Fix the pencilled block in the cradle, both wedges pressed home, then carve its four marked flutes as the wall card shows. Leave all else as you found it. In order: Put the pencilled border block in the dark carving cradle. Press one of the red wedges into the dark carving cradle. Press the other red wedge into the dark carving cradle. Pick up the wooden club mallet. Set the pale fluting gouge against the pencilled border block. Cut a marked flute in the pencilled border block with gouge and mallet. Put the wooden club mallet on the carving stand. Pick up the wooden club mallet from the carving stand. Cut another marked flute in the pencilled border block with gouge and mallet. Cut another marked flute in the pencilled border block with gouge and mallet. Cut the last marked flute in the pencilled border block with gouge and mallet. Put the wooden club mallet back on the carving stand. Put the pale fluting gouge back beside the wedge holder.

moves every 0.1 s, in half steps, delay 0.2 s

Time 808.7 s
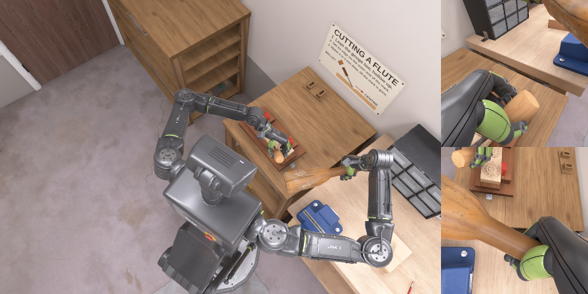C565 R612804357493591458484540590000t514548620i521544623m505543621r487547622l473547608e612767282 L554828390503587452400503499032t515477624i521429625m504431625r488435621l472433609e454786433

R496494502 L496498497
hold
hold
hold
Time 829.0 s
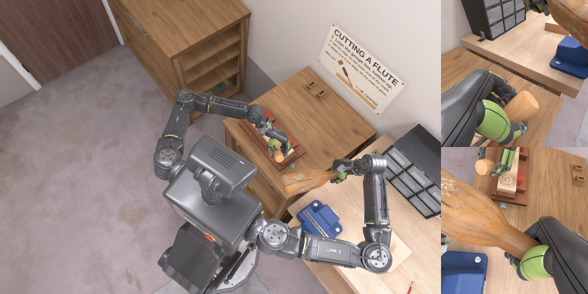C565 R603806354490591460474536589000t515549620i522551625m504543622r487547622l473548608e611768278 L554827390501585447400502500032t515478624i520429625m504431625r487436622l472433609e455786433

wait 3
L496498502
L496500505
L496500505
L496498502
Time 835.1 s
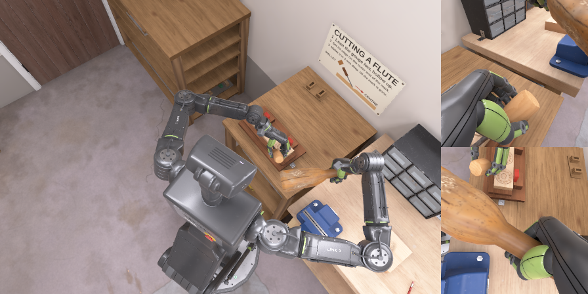C565 R603804354490590457481541589000t515549620i522551626m504542621r487547622l473548608e612767279 L553828390501585447400502500032t516477624i521429625m503431625r488436621l472433609e454787433

L499490498
L502492499
L501500497
Rt512534476i496465477 L499504498
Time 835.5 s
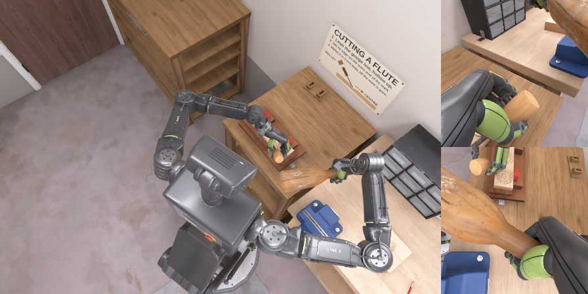C565 R603804354490590457481540589000t515549620i522551626m504542621r487547622l473548608e612767279 L554827390501585447400502500032t515477624i521429625m503431625r488435621l472433609e454787433

hold
hold
hold
hold
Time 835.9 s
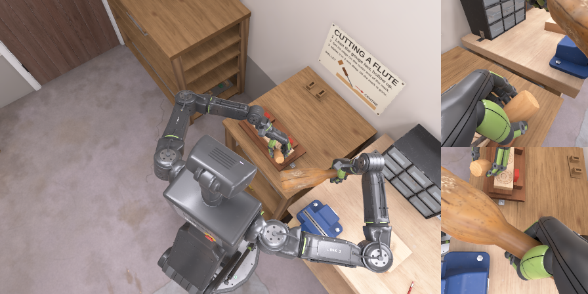C565 R603804354490590457481540589000t515549620i522550625m504542621r487547622l473548608e612767279 L554827390501585447400502500032t515477624i521429625m503431625r488435621l472433609e455787433

hold
L496498502
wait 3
R502526554508512498500
R506560608513526491500 L497500499
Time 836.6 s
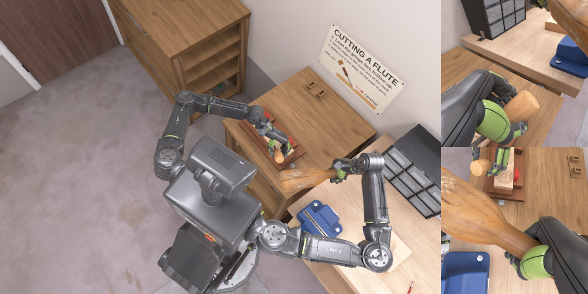C565 R603804354490590457481540589000t515549620i522550625m504542621r487547622l473548608e612767279 L554827390501585447400502500032t515477624i521429625m503431625r488435621l472433609e455787433

R499576632515538485500
R491556605512534489500i496465477
R497478474499492507500t513535476m501493496e500486479
R512402353489454526500i496469479 L497492486
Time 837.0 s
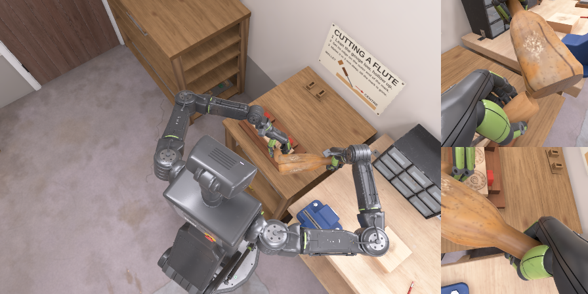C565 R603817374492594466501534594000t515549620i522549625m504542621r487547622l473548608e613771290 L554828391501585447400501500032t513478624i521430625m503431624r488435621l472433609e455787433

R512406357492460523500i496466478 Lt507463487i500519495m501509498r500505499
R500452432497480515500i496464477
R497486490t512534476
Ri496463476
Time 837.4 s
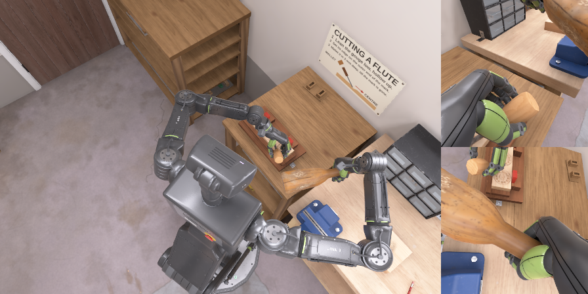C565 R605805354491591459477538590000t516549620i522552626m505541621r487547622l473548608e612767280 L554827389501585448400502501033t513478624i521430625m504431625r487434621l472433609e455787433

hold
Lt505464487i499521493m500510497
hold
hold
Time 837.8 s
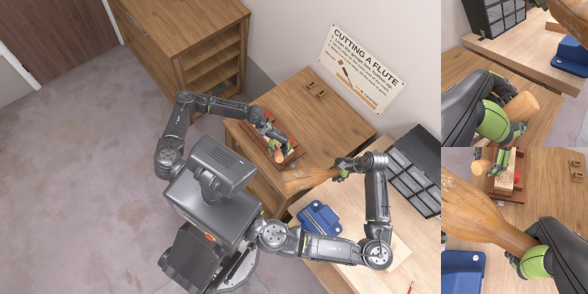C565 R605805355491590458476539589000t516549620i522552626m505541621r487547622l473548608e612767280 L554828391501585447400502500032t514477624i522429625m504430625r487434621l472433609e455787433

R496494497 L497498495
R496494497 L497498495e503492501
Le503492501
hold
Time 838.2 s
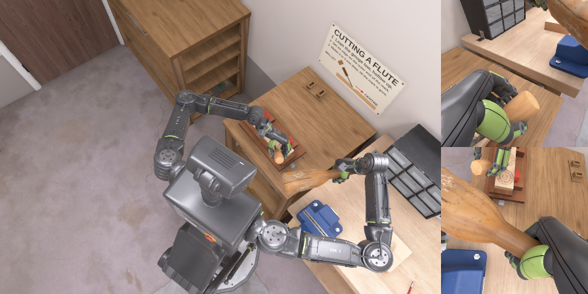C565 R605805354491590458476539589000t516549620i522552626m505540621r487547622l473548608e612767279 L554828389501585447400502500032t514477624i522429625m504431625r487435621l472433609e455787433

hold
hold
R502488504500502496500 L496490502499498503500
R508482507499502489500 L500486504497496504500
